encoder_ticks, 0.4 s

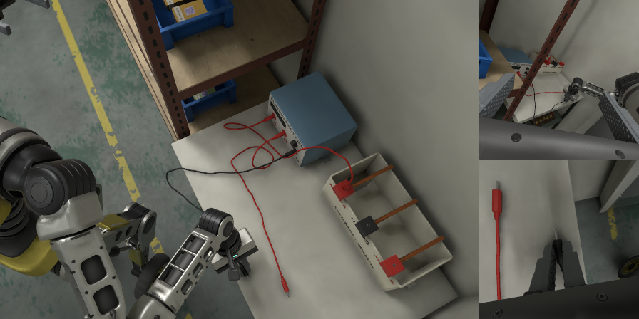R joints -58 39 38 121 -152 89 122, 107 -543 16, -19 -40 -90, -83 55 -7, 11. L joints 23 37 0 132 -67 67 -10, 330 85 395, 8 -99 -7, -94 -9 32, 110. Torso joints 408. Base. Camera 5 -599 1027, 34 18 -92, 45 -89 -1
1384,2494,2479,3423,324,3057,3438,11,2312,2467,2043,3552,1280,2814,1937,110,408,0,0,2048

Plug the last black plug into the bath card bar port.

1413,2477,2563,3444,378,3104,3406,0,2315,2468,2043,3552,1281,2813,1940,110,407,0,0,2048
